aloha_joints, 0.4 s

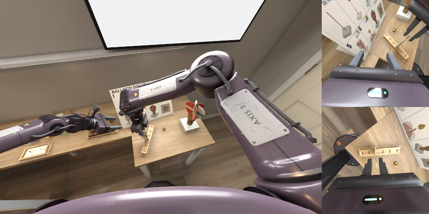R joints 102 -13 -123 78 -60 19 -73, 439 93 158, -1 -4 -100, 97 -26 0, 20. L joints 95 79 -126 110 -19 13 -116, 490 248 177, 41 -59 -69, -82 -57 0, 68. Torso joints 785. Base. Camera 132 0 732, 65 -4 -76, -5 -100 0
[1.658, 1.387, -2.192, 1.916, -0.338, 0.222, -2.025, 0.62, 1.788, -0.218, -2.139, 1.362, -1.040, 0.335, -1.280, 0.18, 0.785, 0.000, 0.000, 0.000]

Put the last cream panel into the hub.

[1.654, 1.384, -2.194, 1.913, -0.330, 0.221, -2.027, 0.62, 1.645, -0.219, -2.132, 1.278, -1.068, 0.228, -1.350, 0.18, 0.788, 0.000, 0.000, 0.000]
